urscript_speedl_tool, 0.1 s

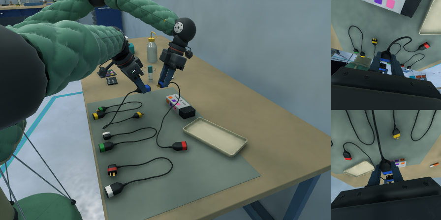R -95 365 752, 37 90 21, -49 0 87, 29. L -12 364 798, -37 90 -20, 49 1 -87, 27. Camera 532, -1 53 85, 100 1 0

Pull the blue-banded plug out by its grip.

speedl(in_tool([0.000, 0.000, 0.000, 0.00, 0.00, 0.00]), a=5) # right
rq_move(255) # right
speedl(in_tool([0.019, -0.001, 0.088, 0.00, 0.00, 0.00]), a=5) # left
rq_move(255) # left
